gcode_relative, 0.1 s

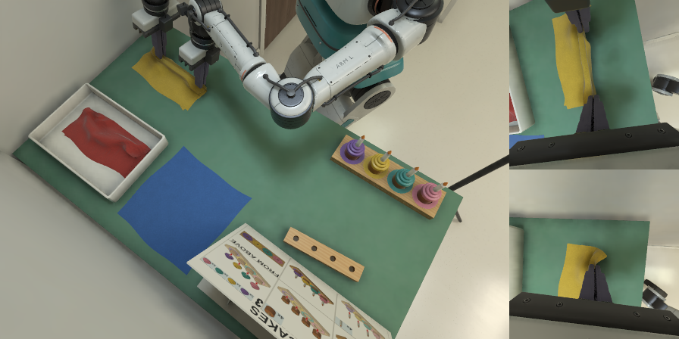R 566 -137 812, 19 -5 -98, -86 -48 -14, 2. L 483 12 812, 19 -5 -98, -86 -48 -15, 2. Base. Camera 546 617 1590, -14 -34 -93, -93 36 0

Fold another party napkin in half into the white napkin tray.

T1 G91 G1 X-0.2 Y0.0 Z-2.4 A0.0 B0.0 C0.0 S4.6
T2 G91 G1 X-0.3 Y-0.1 Z-2.6 A0.0 B0.0 C0.0 S5.2
